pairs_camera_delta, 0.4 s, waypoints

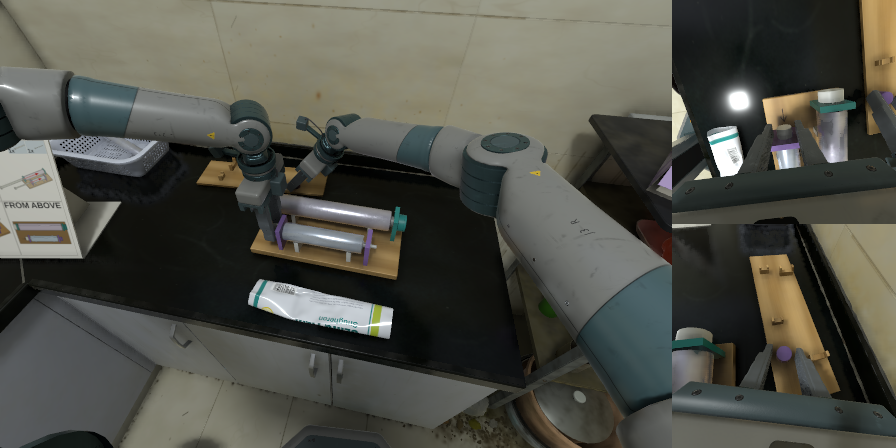R -115 -122 866, -53 31 79, 48 -66 57, 42. L -144 9 699, 0 66 75, 22 -74 64, 40. Base. Head 6 49. Camera 1364, 0 -66 -75

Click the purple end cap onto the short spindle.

R: position x=+0 y=+0 z=+1 rotation rx=-0.1 ry=+0.0 rz=+0.0 grip=-42 | L: position x=+0 y=+0 z=+1 grip=-40 | base forward=+0 left=+0 turn_left=+0.0
